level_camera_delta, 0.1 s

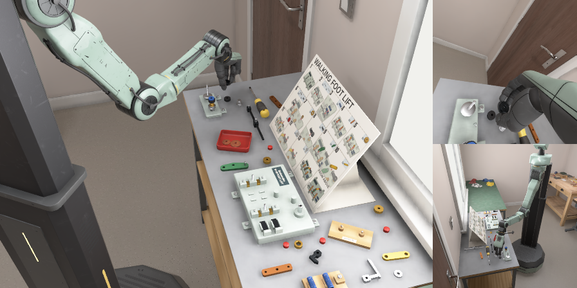R -5 877 1391, 1 100 3, 35 -3 93, 30, tips 19 32 148, 31 80 150, 8 81 150, -13 50 72. Base. Camera 965, -3 65 76, 100 5 0

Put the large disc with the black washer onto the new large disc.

R476482501500500500485t500503499i500498500m500498499r500499501 B500500500
